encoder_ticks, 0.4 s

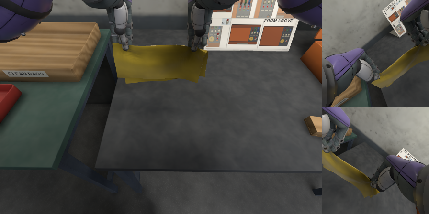R joints 121 40 -72 118 63 -94 69, 513 -78 238, 2 0 -100, 100 8 2, 0, tips 15 33 123, 20 46 124, 4 44 124, -13 46 122. L joints 111 37 -60 118 59 -101 63, 513 85 239, 2 0 -100, -100 9 -2, 0, tips 15 -36 124, 21 -49 125, 4 -48 124, -12 -46 122. Torso joints 390. Base. Head 0 54. Camera 172 1 440, 59 0 -81, 0 -100 0
3422,2497,1225,3393,2767,983,2833,0,15,33,123,20,46,124,4,44,124,-13,46,122,3313,2469,1361,3394,2716,896,2770,0,15,-36,124,21,-49,125,4,-48,124,-12,-46,122,390,0,0,2048,2048,2663

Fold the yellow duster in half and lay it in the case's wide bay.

3422,2498,1225,3393,2767,983,2833,0,16,46,119,20,37,120,5,42,123,-13,46,122,3314,2469,1361,3393,2715,896,2771,0,17,-54,118,20,-36,120,4,-45,122,-12,-47,122,390,0,-14,2048,2047,2662
